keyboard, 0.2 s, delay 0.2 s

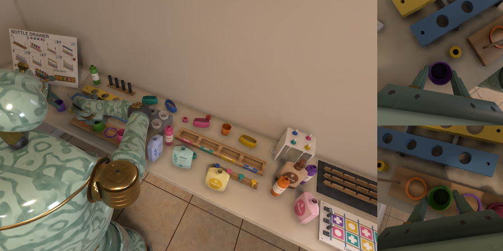R -415 843 755, -3 91 40, 100 0 7, 61. L -671 857 892, 38 91 14, 33 0 -94, 51. Base. Camera 902, 6 74 67, 100 -8 0

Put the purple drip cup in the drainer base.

R> d2 r43 L> d1 r44 x4
